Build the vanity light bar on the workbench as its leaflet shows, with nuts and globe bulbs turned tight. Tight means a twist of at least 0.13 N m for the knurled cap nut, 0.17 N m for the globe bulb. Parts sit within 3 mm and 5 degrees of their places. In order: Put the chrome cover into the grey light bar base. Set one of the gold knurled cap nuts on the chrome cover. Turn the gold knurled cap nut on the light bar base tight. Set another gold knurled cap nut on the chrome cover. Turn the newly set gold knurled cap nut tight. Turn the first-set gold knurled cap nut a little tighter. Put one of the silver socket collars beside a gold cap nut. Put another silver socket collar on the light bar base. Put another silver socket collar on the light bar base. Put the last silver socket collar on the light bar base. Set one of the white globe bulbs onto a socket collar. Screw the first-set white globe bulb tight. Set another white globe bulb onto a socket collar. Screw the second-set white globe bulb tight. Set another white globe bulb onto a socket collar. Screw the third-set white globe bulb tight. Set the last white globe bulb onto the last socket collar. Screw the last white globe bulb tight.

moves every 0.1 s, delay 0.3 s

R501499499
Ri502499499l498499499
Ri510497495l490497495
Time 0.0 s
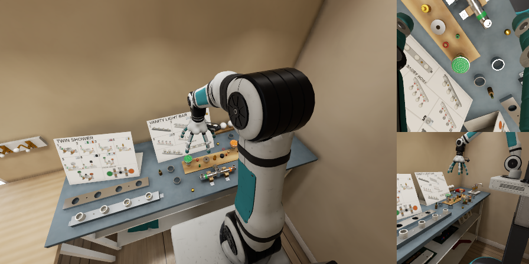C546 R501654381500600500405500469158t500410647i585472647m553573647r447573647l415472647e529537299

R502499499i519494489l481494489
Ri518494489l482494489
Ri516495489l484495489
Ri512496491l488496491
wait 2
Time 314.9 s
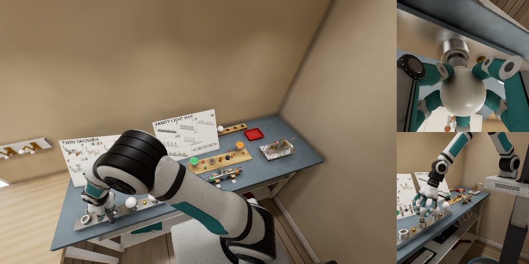C546 R388701311468594507407467514044t500470646i529491646m518525646r483524645l471491646e473564290

R501505499
R501504500
R501503500
R501499500
hold
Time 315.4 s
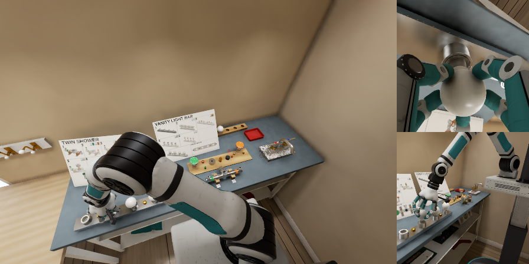C546 R388704311468595507407467514044t500470646i529491646m518525646r483524645l471491646e471566290

hold
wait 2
Rr506493497l514504494
R501499500500499500500t500505498i493503497m495491496r504496498l509502497
Rt500501500i499501500m499498500r501499500l502500500
R501499500501497499500t500499500i501500500m500501500r500501500l499500500
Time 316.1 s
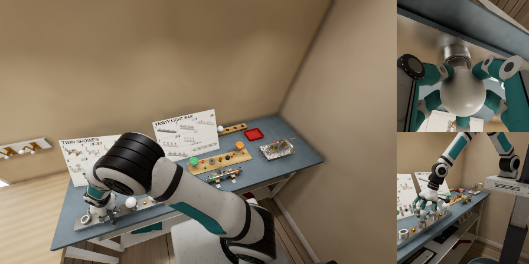C546 R388704311468594507407467514044t500470646i529491646m518525646r483524645l471490646e471566290

R501499500502494499500
R500500499503490498500t500499500m500500499r499501500l499500500
R501499500506481496500i500499500m501500500l499500500
R501499500508472495500t500496500i504498500m503503500r498503500l496499500
R501499500509466494500t500496499
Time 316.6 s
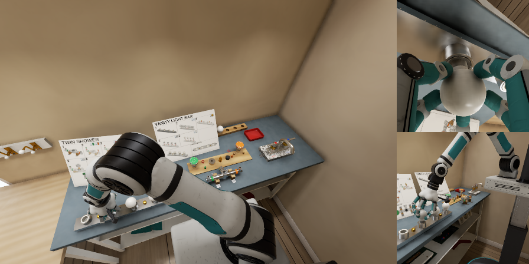C546 R388704311469595507405468507048t500468646i531491646m519526646r482525645l469490646e471566290

R501499500509463493500
R501498499509461493500t500498500r498502500
R501498499509460493500m501501501r498502501l499500501
R501498499508460494500t500499501i501500501m501501501
R501499500507460494500r499502501l499500501
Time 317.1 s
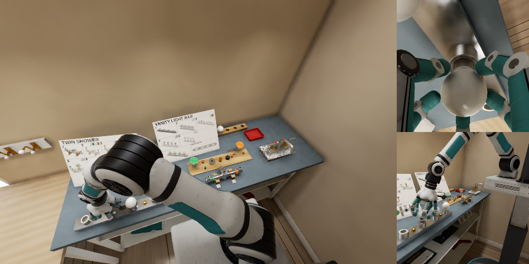C546 R388704311476597505416482449055t500464646i535489646m521529646r480528645l466489646e470568291

R501499500506460494500m500501500l499500500
R501499500505460494500
R501499500505460494500
R500499500504460494500
R500499499504460494500
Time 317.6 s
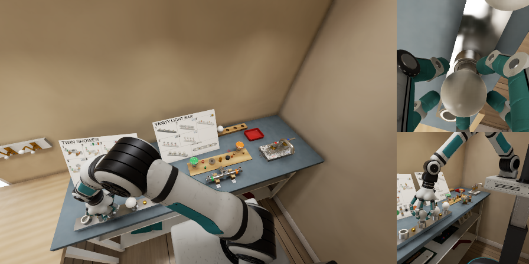C546 R388704311485599503474499403059t500462647i536489647m522530647r478530647l464488647e468570291

R501499499503460495500
R501498499502459495500
R501499500501459495500
R501499500500460495500
R501499500500466496500
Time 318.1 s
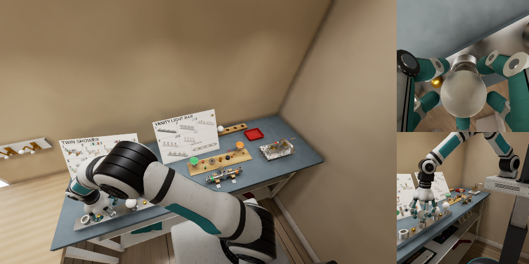C546 R388704311494600502548504413059t500462647i536489647m522531647r478531647l464488647e466573291

R501498499500481498500
hold
hold
hold
R501499500500501501500t500503500i496501500m499498500r501498500l503501500
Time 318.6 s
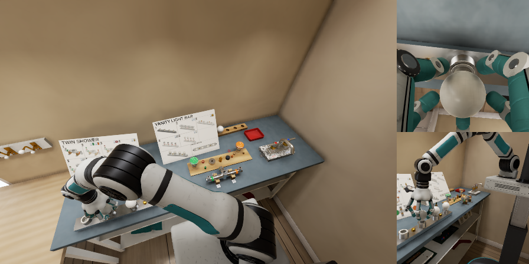C546 R388704311501600500587500452059t500462647i536489647m522531647r478531647l464488647e464576291

R501500500500503501500t500505500i494502500m497496500r503496500l505502500
R502499499500509500500t500505500l505502500
R502499499500517500500t500505500i495501500m497496500r503496500l506502500
R501499499500532500500t500501500i498500500m500499500r500499500l502500500
R501499499500545500500t500504499i493502498m497495498r503495498l507502498
R501499499500550500500t500507497i488505495m492490496r507490496l511503495
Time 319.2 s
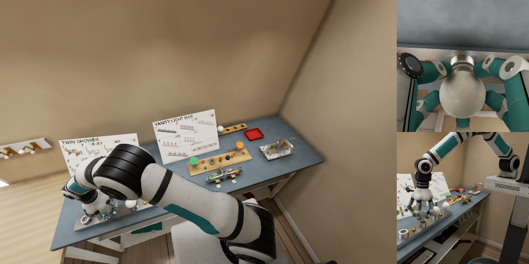C546 R388704311500600500582500443050t500467647i531490647m520527647r480527647l468490647e464576291

R501499499500550500500t500510496i484506493m490487494r509487494l515505493
R501498500500550500500
R501498500500551501500t500509496m491489494
R501498500501551501500l513504494
R501498500501551500500
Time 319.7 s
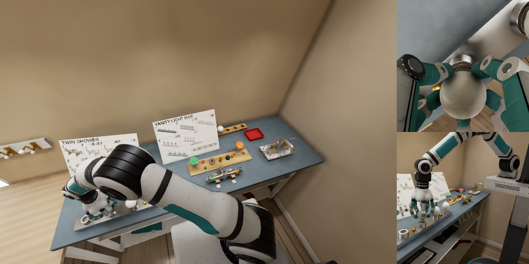C546 R388704311501600500512500401046t500470646i528490647m519525646r482526646l471491646e464576292

R500498500500551500500r507487494
R500498500500551500500
R500497500500543500500
R500497500500530500500
R501497500501521501500
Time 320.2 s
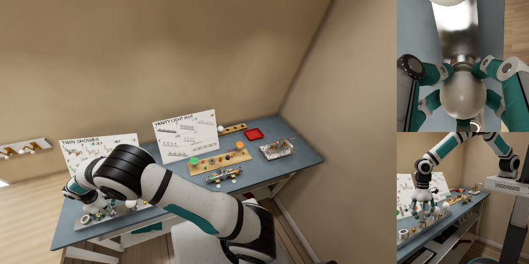C546 R388705311501600500425500434045t500470646i528490647m519525646r483525646l472491646e464576292

R501497501501517501500
R500497501500517500500
R500497501500517500500
R501497501500517500500
R501497501500517500500
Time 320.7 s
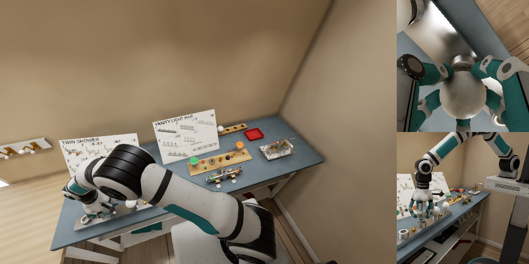C546 R388705311500600500402500478045t500470646i528490647m519524646r482525646l472491646e464576292

R501497501501517500500
R501497501501517500500
R501497501500517501500
R501497501500517501500
R501497501500520500500i485506493r506488495
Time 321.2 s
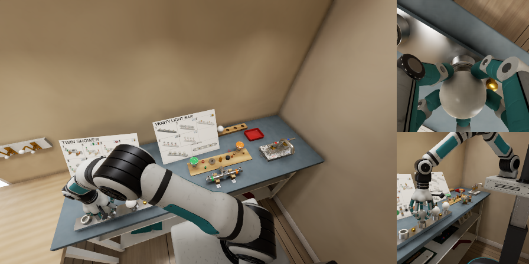C546 R388705311501600500401501511045t500470646i528490647m519524646r482525646l472491646e464577292

R501497501501532500500
R501497501501545500500
R501497501500550500500
R501497501500551500500
R501497501500551500500
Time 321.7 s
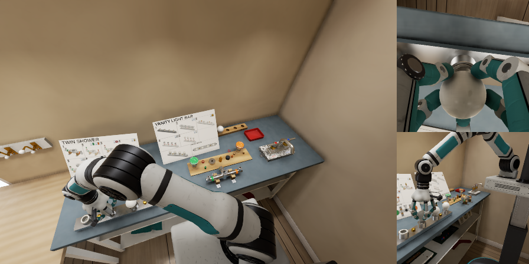C546 R388705311500600500417500556045t500470646i528490647m519524646r482525646l472491646e464576292

R501497501500551500500
R502497501500551500500
R502497501501551500500
R502497501501551500500
R502497500500551500500
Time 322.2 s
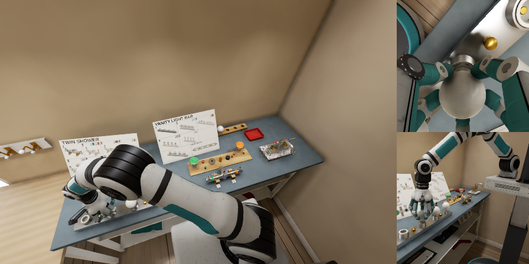C546 R388705311500600500498500600045t500469646i528490647m518524646r482525646l471490646e464577292

R502497500500542500500
R502497500500528500500
R502497500500520500500
R502497500500517500500
R502497500501517500500
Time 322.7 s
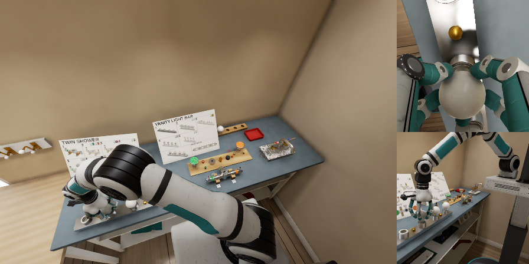C546 R388705311500600500575500566045t500469646i528490646m518524646r482525646l471490646e464577292

R502497500501517500500
R502497500500517500500m493490495
R502497500500517500500
R502497500500517500500
R502497500500517500500
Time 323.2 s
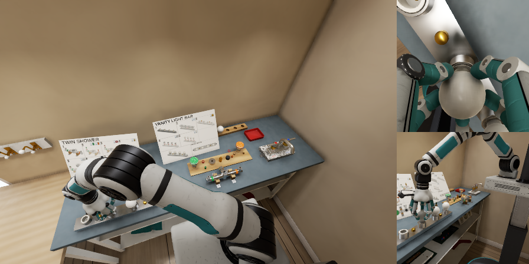C546 R388705311500600500592499538045t500469646i528490646m518524646r481525646l471490646e464577292

R501497500500517500500
R501497499501517500500
R502497499501515501500
R502497500500508501500
hold
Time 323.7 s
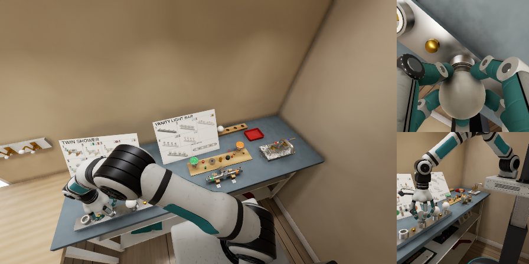C546 R388705311501600500600499506045t500470646i527490646m518524646r481525646l471490646e464577292

Ri486505493r507488494
hold
Rt500506498i491503496m496493497r505492497l509504497
R501497499500499500500t500501499i498501499m499498499r501498499l502501499
R501497499500498500500t500499500i501500500m500501500r500501500l499500500
R501497499500497500500
R501497499501495500500t500499500m501500500r500501500
R502498499501489500500i501500500m501500500l500500499
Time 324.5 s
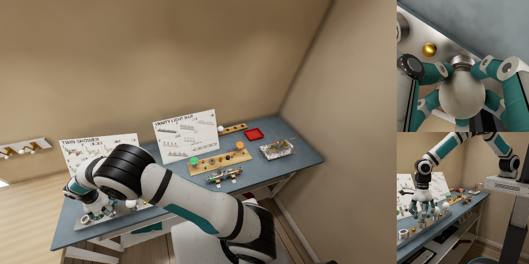C546 R388705311500600500600500496046t500469646i528490646m518525646r481525646l470490646e464577292

R502499499500479500500t500496500i503499500m503502500r498502500l497499500
R502499500500464500500t500495500i507497500m504504500r497503500l495499500
R501499500500453500500t500496500i506498500m503504500r498503500l495499500
R501499499500448500500i504499500l497500500
R502499499500447500500r500502500l499500500
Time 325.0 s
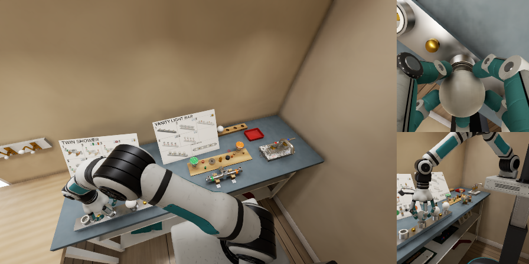C546 R388705311500600500599500515051t500466646i531490647m520527646r480527647l468489646e464576292

R502499499500447500500
R501499500500447500500
R501499500500447500500
R502499499500447500500
R502498499500447500500
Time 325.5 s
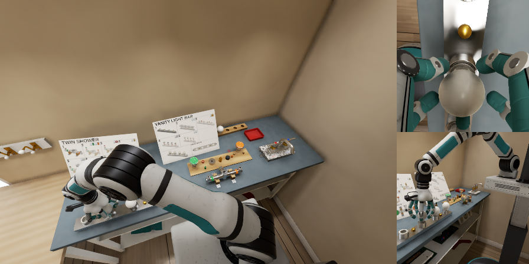C546 R388705311500600500545500589060t500462646i536488647m523531646r478531647l464488646e464576292

R501498499500447500500
R501499499500447500500
R501499499500447499500
R501499500500447499500
R501499500500447500500
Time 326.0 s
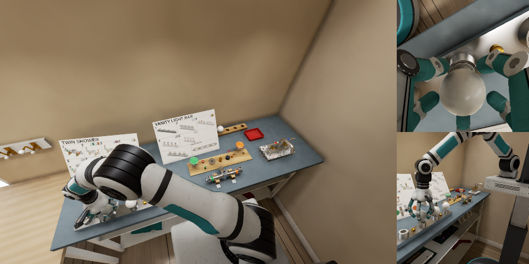C546 R388705311500600500448500586060t500462646i536488647m523531646r478531647l464488646e464576292

R502499499500447500500
R502498499500448500500
R502498499500447500500
R501499500500447500500
R501499499500447500500
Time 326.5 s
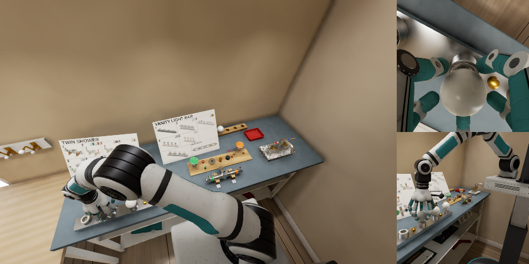C546 R388705311500600500400500502060t500462646i536488647m523531646r478531647l464488646e464577292

R502499499500447500500
R502499499500447500500
R501499499500447500500
R501498499500447500500
R501498500500447500500
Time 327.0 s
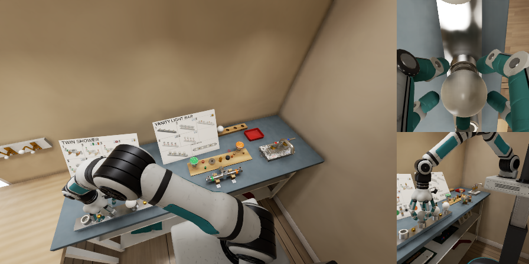C546 R388705311500600500444500417060t500462646i536488647m523531646r478531647l464488646e464577292

R502499500500447500500
R502499499500448500500
R501499499500448500500
R501498499500453500500
R502499499500473500500
